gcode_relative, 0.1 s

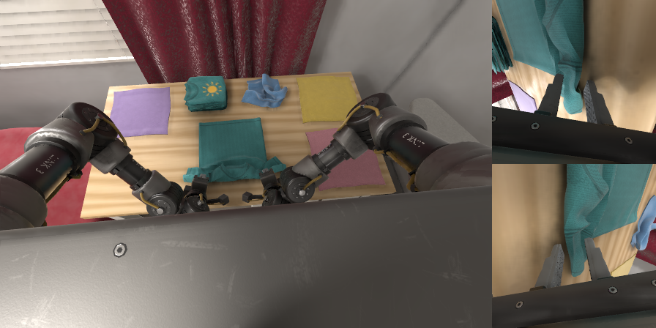R 378 -109 883, 69 -1 -72, 69 30 66, 30. L 378 128 883, 70 0 -72, -68 31 -66, 30. Base. Camera 110 -5 1617, 40 -4 -91, -9 -100 0

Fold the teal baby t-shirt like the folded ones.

T1 G91 G1 X-5.3 Y0.2 Z1.5 A0.0 B0.0 C-0.2 S35.4
T2 G91 G1 X-5.9 Y1.0 Z2.3 A0.0 B0.0 C0.3 S35.2
